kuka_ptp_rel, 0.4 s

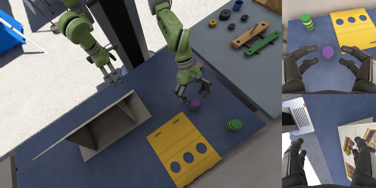R joints 5 -63 85 99 116 158 120, 330 -203 156, 9 6 -99, 98 -21 7, 126, tips 18 -74 147, 18 74 147, -18 74 147, -18 -74 147. L joints -18 -10 55 59 15 -74 118, 645 33 92, 65 -13 -75, -19 -98 0, 53, tips 18 34 134, 18 -34 134, -18 -35 134, -18 35 134. Torso joints 651. Base. Camera 755 -153 655, -43 0 -90, 49 84 -23

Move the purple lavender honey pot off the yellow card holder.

R: PTP_REL {A1 -0.03, A2 0.10, A3 0.03, A4 -0.16, A5 -0.02, A6 0.01, A7 0.02}
L: PTP_REL {A1 0.48, A2 3.44, A3 -3.15, A4 -3.00, A5 -1.08, A6 3.86, A7 -1.52}
L: GRIP(50.4)
L: SET_thumb({thumb_x 0.0, thumb_y -2.1, thumb_z -2.0})
L: SET_index({index_x 0.0, index_y 2.3, index_z -4.1})
L: SET_middle({middle_x 0.0, middle_y 3.3, middle_z -4.1})
L: SET_ring({ring_x 0.0, ring_y -3.0, ring_z -3.9})
